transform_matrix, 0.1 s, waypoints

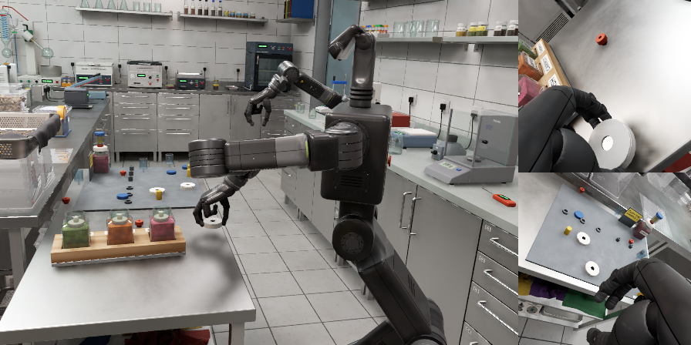R 398 -339 303, 0 0 -100, 97 25 0, 30, tips 15 25 125, 24 69 126, 6 69 125, -10 40 66, -21 39 60. L 412 73 41, 0 0 -100, -92 -39 0, 52, tips 14 -12 124, 24 -79 125, 6 -79 125, -9 -40 60, -21 -40 55. Base. Camera -100 1357 585, 27 -93 -26, -96 -29 5
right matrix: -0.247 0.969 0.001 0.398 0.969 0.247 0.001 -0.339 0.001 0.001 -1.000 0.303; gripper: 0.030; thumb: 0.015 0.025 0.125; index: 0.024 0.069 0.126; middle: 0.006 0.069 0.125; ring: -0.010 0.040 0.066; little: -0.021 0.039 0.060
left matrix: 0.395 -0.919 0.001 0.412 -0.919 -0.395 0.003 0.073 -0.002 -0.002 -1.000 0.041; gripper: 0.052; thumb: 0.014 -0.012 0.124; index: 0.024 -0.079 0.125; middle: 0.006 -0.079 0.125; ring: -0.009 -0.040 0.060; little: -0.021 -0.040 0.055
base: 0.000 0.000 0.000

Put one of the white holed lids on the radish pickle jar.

right matrix: -0.247 0.969 0.002 0.398 0.969 0.247 -0.002 -0.339 -0.002 0.002 -1.000 0.303; thumb: 0.015 0.024 0.125; middle: 0.006 0.070 0.125; ring: -0.010 0.041 0.065
left matrix: 0.395 -0.919 0.001 0.412 -0.919 -0.395 -0.001 0.074 0.002 -0.001 -1.000 0.043; gripper: 0.038; thumb: 0.016 -0.032 0.121; index: 0.023 -0.068 0.124; middle: 0.006 -0.068 0.123; ring: -0.010 -0.040 0.059; little: -0.021 -0.040 0.054
base: 0.000 0.000 -0.001
